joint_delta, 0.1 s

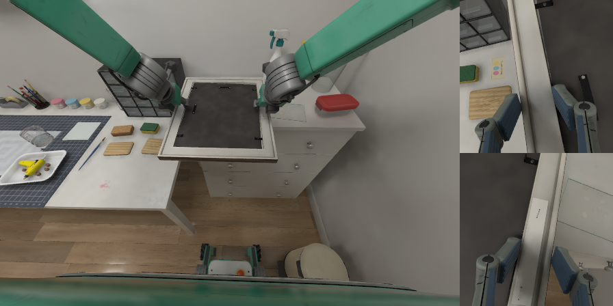R joints 129 7 37 107 70 41 108, 595 -118 1082, 62 0 -79, 0 -100 0, 38. L joints 137 5 18 112 57 23 123, 596 196 1083, 62 1 -79, 0 -100 -1, 38. Torso joints 429. Base. Camera 121 -7 1424, 60 2 -80, 3 -100 -1

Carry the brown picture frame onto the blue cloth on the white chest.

R502494502499506504497490 L502504498503497501500462 B502488500
